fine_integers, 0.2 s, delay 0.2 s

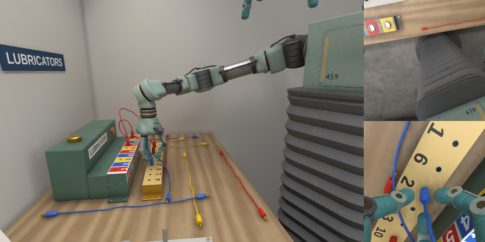R 574 -376 79, 0 0 -100, 94 -35 0, 28, tips 0 -22 147, 19 11 147, -19 11 147. L 383 -23 518, 0 0 -100, 0 -100 0, 142, tips 0 82 147, 71 -41 147, -71 -41 147. Base. Camera 761 344 384, -39 -89 -23, -91 41 -3
57411,-37607,7903,-25778,-17875,-3,2796,0,-2183,14669,1900,1114,14686,-1905,1118,14679,38265,-2288,51840,-31404,-8,49,14210,0,8202,14656,7109,-4105,14653,-7109,-4106,14652,0,0,0

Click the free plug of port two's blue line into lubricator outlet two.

55704,-36772,11319,-24908,-18972,195,2830,0,-2169,14652,1907,1132,14682,-2004,1159,14724,38252,-2283,51843,-31408,-6,66,14210,0,8202,14656,7110,-4105,14652,-7109,-4106,14652,2,1,3
